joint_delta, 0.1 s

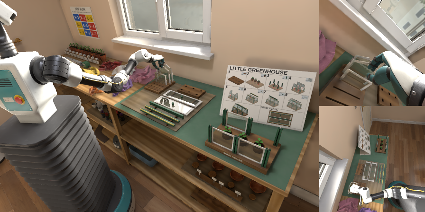R joints 44 18 58 -9 -50 27, 681 -471 929, 26 -16 -95, 82 -49 31, 13, tips 15 33 124, 24 61 126, 6 61 125, -10 41 66, -21 39 59. Torso joints 354. Base. Camera -668 -806 1555, 79 22 -58, 18 -97 -13

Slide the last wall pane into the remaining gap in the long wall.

R499485451459546539501t500500500i500500500m500500500r500500500l500500500 B500500500
